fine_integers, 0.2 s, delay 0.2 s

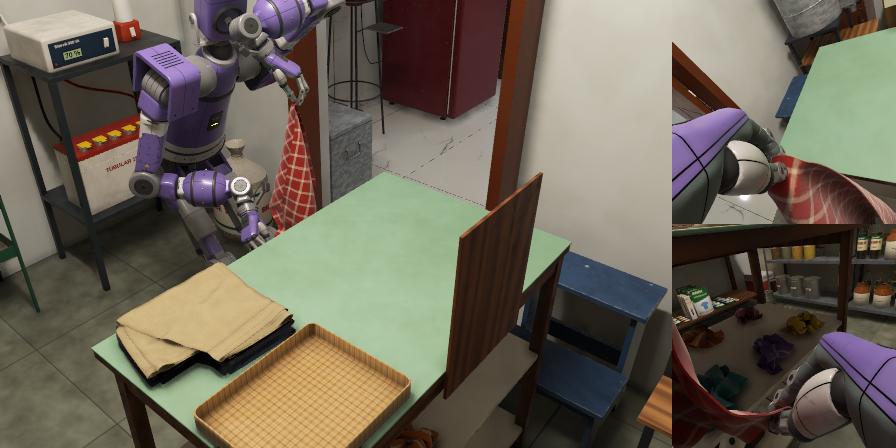R 381 -112 637, 60 23 -77, 39 -92 3, 0, tips 16 40 125, 22 51 126, 5 48 126, -13 47 121. L 384 -9 1090, 0 -4 -100, -74 -67 3, 0, tips 17 -67 116, 21 -76 125, 4 -74 124, -13 -73 121. Base. Camera 1589 -1187 1766, -56 63 -54, 76 65 -2
38059,-11224,63746,-27971,-5852,-10225,0,1566,3981,12514,2214,5116,12595,490,4827,12636,-1265,4666,12129,38361,-907,109017,28430,-12513,256,0,1684,-6737,11621,2148,-7647,12518,411,-7360,12431,-1259,-7340,12127,0,0,0

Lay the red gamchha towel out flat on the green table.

38911,-15258,66644,-27684,-8501,-7450,34,1968,7732,10482,1840,2760,11396,473,3645,11907,-1265,4661,12130,38428,1858,108540,27451,-14018,616,0,1855,-7937,10797,2069,-5990,12126,468,-6668,12187,-1261,-7326,12123,0,-14,0
